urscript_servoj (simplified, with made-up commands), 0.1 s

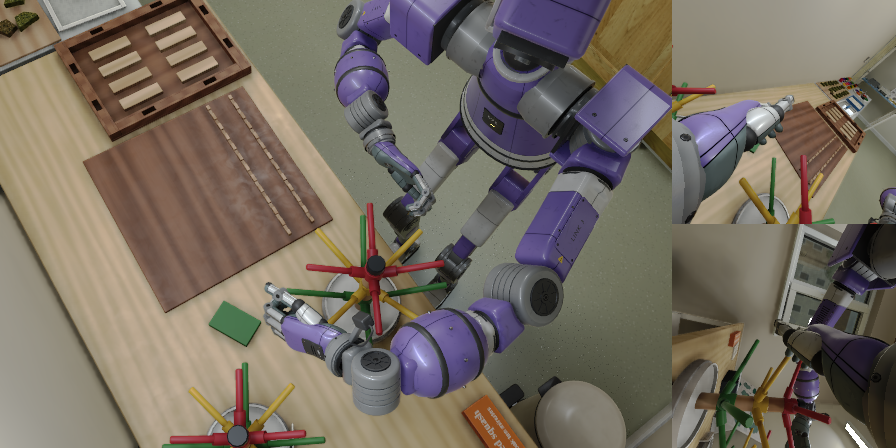R joints 10 40 -24 143 77 -26 -111, 337 5 163, 83 51 -22, -44 84 31, 0, tips 64 96 79, 23 80 105, 4 84 111, -13 79 107. L joints 103 19 -54 44 111 -87 12, 587 26 270, -63 -56 -53, -75 61 25, 0, tips 64 -96 80, 23 -81 105, 5 -84 111, -13 -78 106. Torso joints 458. Base. Camera 817 237 1266, -32 -25 -92, -72 69 6
right: servoj([0.1805, 0.7011, -0.4211, 2.5020, 1.3458, -0.4550, -1.9293])
right: rq_move(255)
right: set_thumb([0.064, 0.096, 0.079])
right: set_index([0.023, 0.080, 0.105])
right: set_middle([0.004, 0.084, 0.111])
right: set_ring([-0.013, 0.079, 0.107])
left: servoj([1.7970, 0.3262, -0.9404, 0.7613, 1.9434, -1.5243, 0.2077])
left: rq_move(255)
left: set_thumb([0.064, -0.096, 0.080])
left: set_index([0.023, -0.081, 0.105])
left: set_middle([0.005, -0.084, 0.111])
left: set_ring([-0.013, -0.078, 0.106])
set_torso([0.458])
set_base([0.000, 0.000, 0.0000])

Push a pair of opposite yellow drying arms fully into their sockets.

right: servoj([0.2011, 0.7061, -0.4287, 2.4996, 1.3466, -0.4723, -1.9294])
right: set_middle([0.004, 0.085, 0.112])
right: set_ring([-0.013, 0.078, 0.106])
left: servoj([1.7878, 0.3311, -0.9397, 0.7720, 1.9423, -1.5195, 0.2077])
left: set_thumb([0.064, -0.096, 0.079])
left: set_index([0.024, -0.080, 0.105])
left: set_middle([0.004, -0.085, 0.111])
set_base([0.000, 0.000, -0.0001])
